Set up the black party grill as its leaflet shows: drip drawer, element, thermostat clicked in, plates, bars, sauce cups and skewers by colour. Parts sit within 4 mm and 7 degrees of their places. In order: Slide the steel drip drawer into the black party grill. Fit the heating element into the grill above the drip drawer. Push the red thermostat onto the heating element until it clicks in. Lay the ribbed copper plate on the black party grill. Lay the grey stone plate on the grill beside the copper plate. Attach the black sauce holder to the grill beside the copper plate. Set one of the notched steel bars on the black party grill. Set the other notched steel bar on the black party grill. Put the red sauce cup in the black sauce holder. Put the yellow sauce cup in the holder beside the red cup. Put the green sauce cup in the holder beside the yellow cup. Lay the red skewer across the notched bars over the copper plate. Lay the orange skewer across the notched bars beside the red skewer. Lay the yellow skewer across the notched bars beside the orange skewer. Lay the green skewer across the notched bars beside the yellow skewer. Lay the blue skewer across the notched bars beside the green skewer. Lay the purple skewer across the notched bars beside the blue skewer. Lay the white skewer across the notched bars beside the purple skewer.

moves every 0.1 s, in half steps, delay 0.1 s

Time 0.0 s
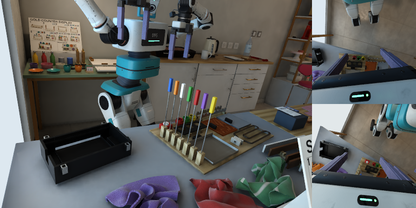C522 R478523476500600500564500577128e406471491 L534544517500600500564500577128e573494578

hold
R500494500 L500494500
R500480500e500482500 L500480500e500482500
R500464500e500464500 L500464500e500464500
R500454500e502456501 L500454500e500456500
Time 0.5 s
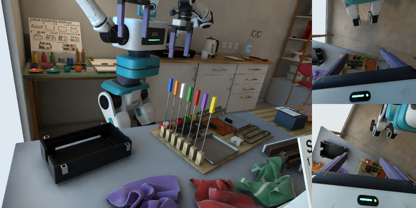C522 R478518476500600500564500577128e406467492 L534539517500600500564500577128e573490578

R500454500e502458501 L500454500e498456499
R500458500e500458500 L500458500e500458500
R500462500e500458500 L500462500e500460500
R500470500e498462499 L500470500e503464499
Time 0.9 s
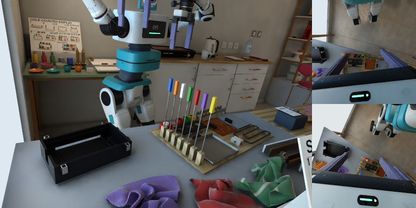C522 R478509476500600500564500577128e406460492 L534530517500600500564500577128e573483578

R500486500e498478496 L500486500e503480499
hold
hold
hold
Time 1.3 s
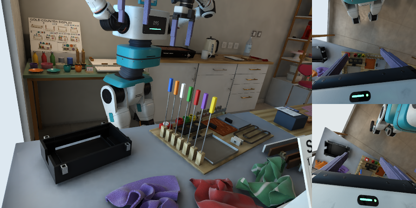C522 R478507476500600500564500577128e406455491 L534528517500600500564500577128e574478578

hold
R496522500501500498460 L506498506499492502500
R489548498504500498460 L510500511499482502500
R482572494504500498460 L512502512497474501500
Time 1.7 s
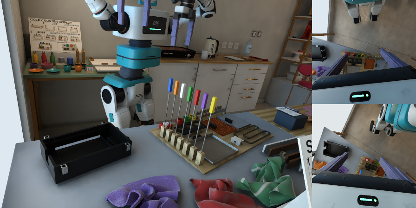C522 R477510476501600501564499577128e405456490 L535528518499600500560501580128e574478579

R479588492505500496500 L512500512496468502500
R479596492506500497460e466566471 L513500513495464504500
R480600491506500497460e470568473 L513500510496464502500
R480600491505500499460 L513500510498464503500
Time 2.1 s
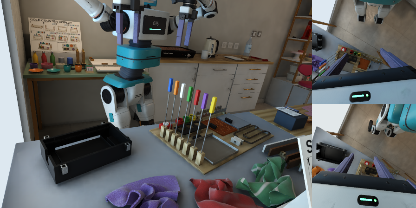C522 R472533474504600506564493577059e396473482 L538528521498600496535505593128e578478585

R482600492505500499460 L512502512498464503500
R486602492505498499461e484562484 L513502510496464502500
R487602490504498500500e492534493 L513500510496464502500
R486602492503500502500 L514500511496464502500
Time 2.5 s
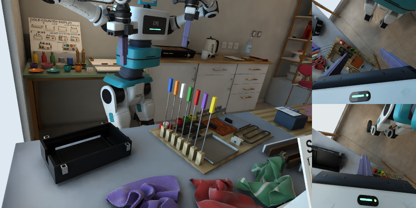C522 R469556472504599511563489577000e392487478 L541528523498600493508508599128e581477590

R490602494503500502500 L513500510496464502460
R490602497501500503500 L513502510496464502460
R489602498501500503500 L514502508496464502460
R488602505498500503500 L515502509496464502500
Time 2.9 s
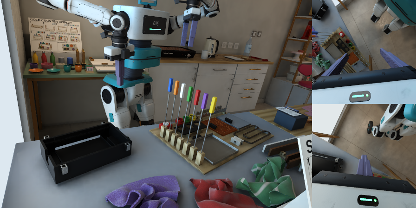C522 R466579472503599513563488577000e393493475 L544529525498599489479511597122e583476596

R489602507496500502500 L517502510496464502460e507490527
R488600516495500501500 L516502512496464502460
R485598521492500502500 L516502512496464502500
R482596527490500501500 L519502511496464502500
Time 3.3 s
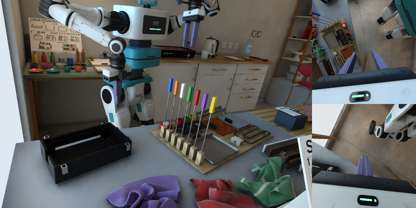C522 R464599474501599511563491577000e395500472 L547529527500599486456513589061e585475600

R483594529490502501500 L524502514496464502500
R482588531490502501500 L528504516496464502500
R482580531488500500500 L530504520497464501500
R486562524491500499500 L538502527497464501500
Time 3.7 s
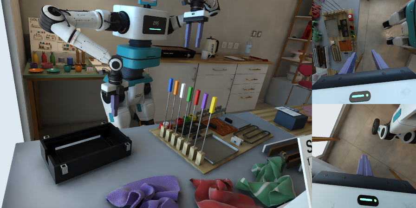C522 R459622482500600503564498577000e396515470 L553530531503598483430515570060e587474608

R490542513494500499500 L543502533495464501500
R495522504 L549502538495464501500e509502559
R499506502499500502500 L552502545496464502500e507504562
L551500547496464502500e508508565
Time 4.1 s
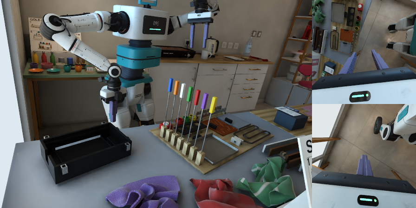C522 R458628484500600500564500577000e396520471 L564530540507598480413516547060e589475621

L552498549495464501500
L551498551496464502500
L549498550496466502500
L548498549495464501500
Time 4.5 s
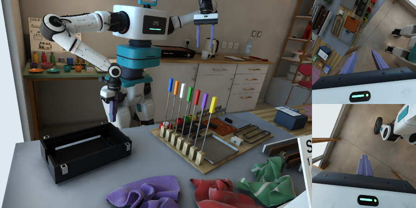C522 R458628484500600500564500577000e396520471 L574530549510597479404515524060e590478632

L547498551495464501500
L547496551496464502500
L548496549496464502500
L548496549496464502500e488514551
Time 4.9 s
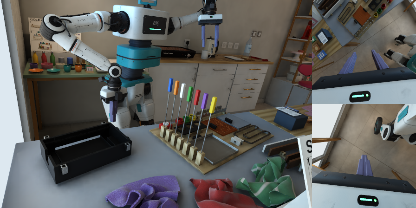C522 R458628484500600500564500577000e396520471 L586529562515596478401514492060e589483648

L547496551496464502500
L545496550495464501500
L545496550495464501500
L544496552495464504500
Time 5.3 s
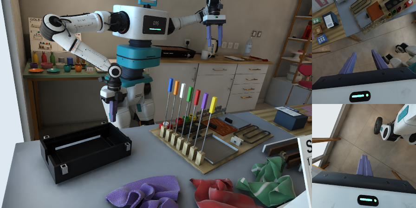C522 R458628484500600500564500577000e396520471 L596528573519596479407510465060e586488659

L546496553495464504500
L547496551496464502500
L545496550496464502500
L544496552496464502500
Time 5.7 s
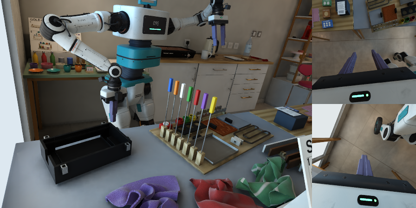C522 R458628484500600500564500577000e396520471 L605528583521596480418506443060e584492665

L544496552495464504500
L544496552496466502500
L541498548496468502500
L535498539496474502500
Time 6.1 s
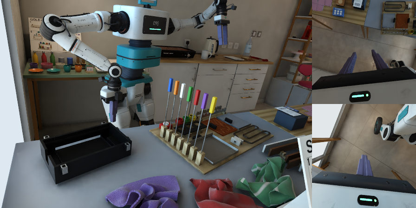C522 R458628484500600500564500577000e396520471 L616527596524596483439501421060e581497671

L525498529497484501500
L514498515500492500500
hold
hold
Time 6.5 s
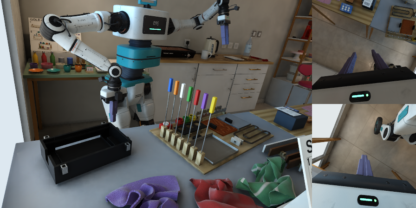C522 R458628484500600500564500577000e396520471 L619526600524596484445499416060e580499673

hold
hold
R503502502501502498500
R511506509504506498500
R519512518508512495500
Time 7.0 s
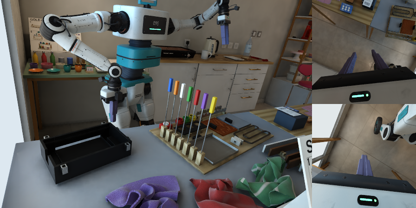C522 R458628484500600501565499576000e396521471 L619526600524596484445500416060e580498673

R532518528511518493500
R540522538517524491500e503548511
R552524545521532489500e501558517
R561526554525538489500e503566523
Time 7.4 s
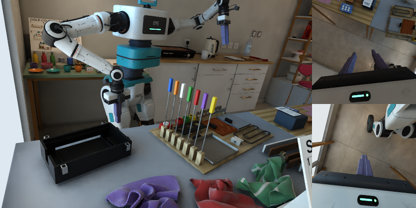C522 R465632490506599509574490567000e397528472 L619526600524596484445500416060e580498673

R568526561530542488500e505574531
R575524565535548488500e505578538
R580518568538554490500e507580546
R585514569542558492500e510580554 L500500500
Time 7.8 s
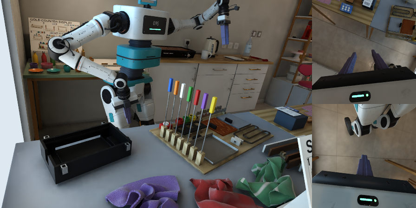C522 R482638505522593530591469529000e398549482 L619526600524596484445500416060e580498672

R585510569548560494500e510580566
R585506564551562496500e511576576 Le495494504
R582502558552564498500e512568582
R577498550555564502500e514562587
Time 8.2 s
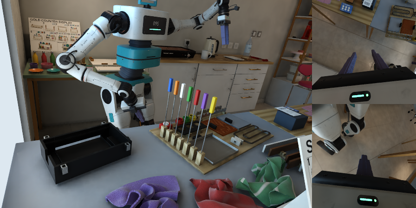C522 R501640520544577546590466472000e401566498 L619526600524596484445500416060e579498673

R571498542556564503500e515554593
R562500532555562505500e515544593
R554500527555556505500e516536591
R545502522553552505500e518528587
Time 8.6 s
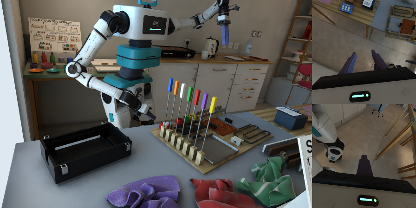C522 R515640528563560550568488428000e404575513 L619526600524596484445500417060e579498673

R536504517547548507500e518520580
R528506512543544507500e516512572
R523506509539538505500e514508562
R517506507532530505500e514506550
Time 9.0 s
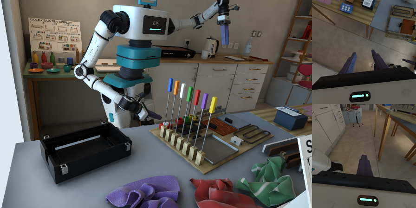C522 R523640532578545543537523410000e408579531 L619526600524596484445500416060e579498673

R510506506523522504500e510504538
R506504501515514502500e508502526
R503502502509508501500
hold
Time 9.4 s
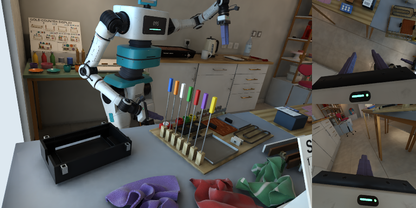C522 R526642533584539537519542411000e411580540 L619526600524596484445500416060e579498673

hold
hold
B500500498
B500500493
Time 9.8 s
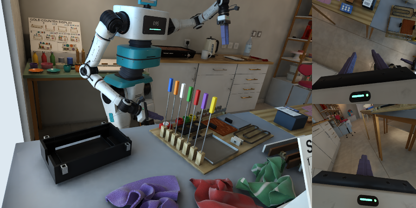C522 R526642533585539536518543411000e410580541 L619526600524596484445500417060e580498673

B500500485
B500500478
B500500472
R498502499 B500500466
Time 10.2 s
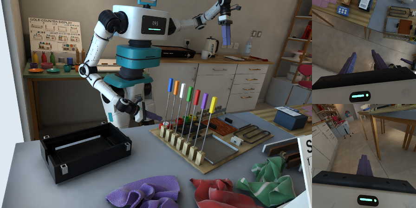C522 R523642531586539532514543411000e409580543 L620526592523596483441500420060e583498668

L499500497 B500500460
B500500454
B500500448
B500500443
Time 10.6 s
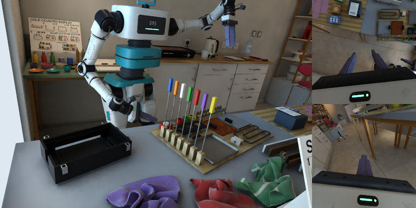C522 R515642524590539520502543410000e404580551 L619526572521596480431500428060e592497654

B500500438
B500500434
B500500430
B500500427
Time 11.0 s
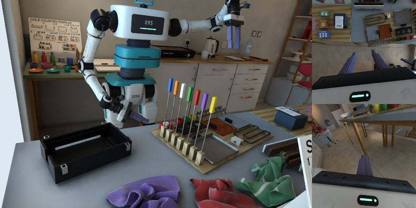C522 R502642517592539502484543411000e398580565 L613526544517596476418500443060e603497630

B500500424
B500500421
R498500499 L498500499 B500500419
B500500419
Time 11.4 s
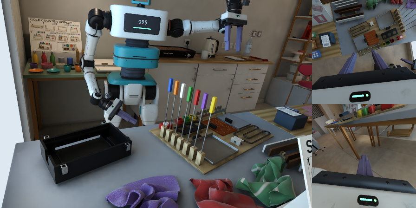C522 R485642512590539480463543417000e395580582 L599526511510596473407500464060e609497598

B500500418
B500500418
B500500418
B500500420
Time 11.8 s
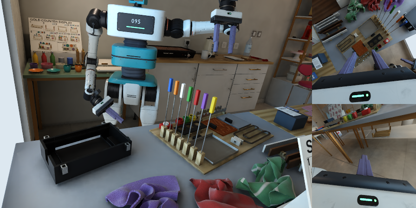C522 R465642511582539458444543429000e397580602 L576526481503596471401500489060e608497562

B500500421
B500500423
B500500426
B500500430
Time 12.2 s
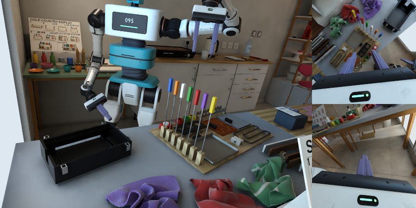C522 R445642515568539438427543447000e405580624 L544526457495596471401500516060e594497523

B500500433
B500500437
B500500442
B500500447
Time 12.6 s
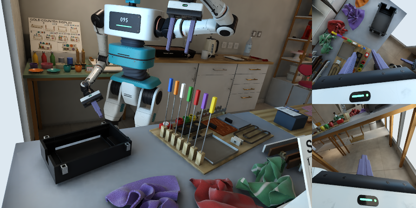C522 R432642522554539425418543462000e413580636 L517526445490596473406500535060e579497500

R501498498 L503500499 B500500452
B500500458
B500500465
B500500471
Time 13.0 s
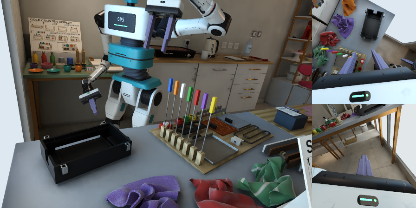C522 R423642528544539419413543474000e421580643 L498526441486596474412500548060e567497486

B500500477
R502502501 L502500501 B500500484
R503502499 B500500491
B501500497
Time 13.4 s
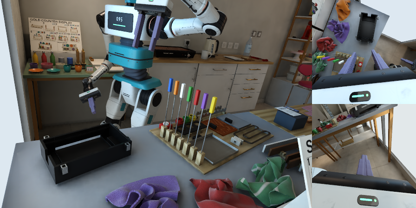C522 R421642530539539417412543478000e423580646 L490527440485596475415500552060e562498482

B508500500
B520500500
B532500500
L498502496 B542500500
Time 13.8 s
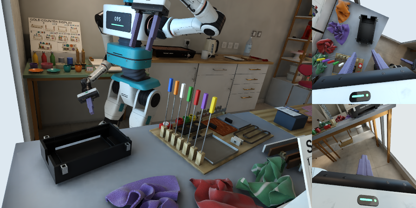C522 R416642524539539417412542479000e419580640 L486526434484596475415500552060e557498475

B551500499
B558500499
R498500499 B562500500
B563500500
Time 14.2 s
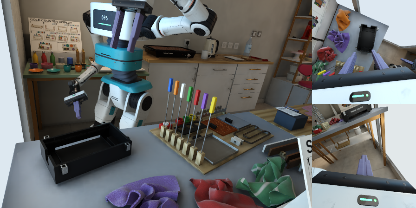C522 R403642507539539417412543479000e408580626 L472526417484596475415500552060e546498461

B562500500
L500500500 B559500500
B553500500
B546500499
